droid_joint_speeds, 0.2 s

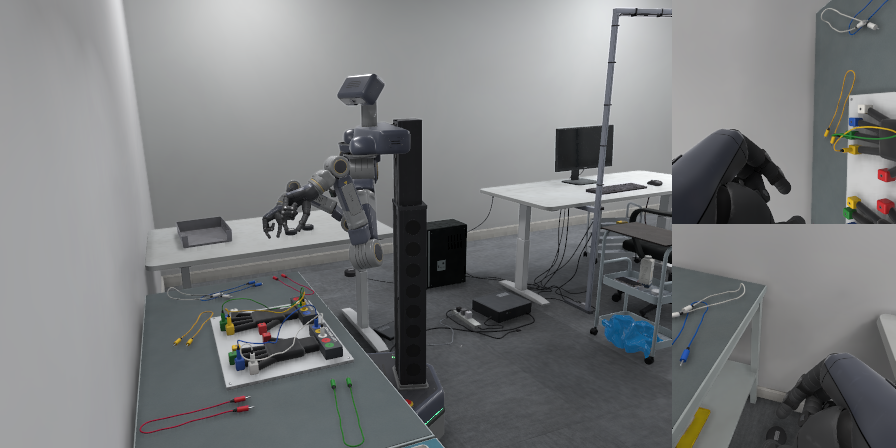R joints 62 14 -52 109 45 -84 0, 445 -160 885, -9 46 -88, 98 19 0, 11, tips 16 28 125, 15 65 126, 6 43 74, -10 41 66, -21 39 60. L joints 84 39 -26 136 45 -111 -47, 320 446 1075, 19 61 -76, -95 31 0, 12, tips 15 -28 124, 15 -66 125, 7 -44 74, -10 -40 66, -22 -39 59. Torso joints 580. Base. Camera 224 1886 1451, -3 -97 -25, -100 4 -4

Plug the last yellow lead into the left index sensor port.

[0.00, 0.00, 0.00, 0.00, 0.00, 0.00, 0.00, 0.89, 0.000, 0.000, 0.000, 0.000, 0.000, 0.000, 0.000, 0.000, 0.000, 0.000, 0.000, 0.000, 0.000, 0.000, 0.000, 0.00, 0.00, 0.00, 0.00, 0.00, 0.00, 0.00, 0.87, 0.000, 0.000, 0.000, 0.000, 0.000, 0.000, 0.000, 0.000, 0.000, 0.000, 0.000, 0.000, 0.000, 0.000, 0.000, 0.000, 0.000, -0.026, -0.19]
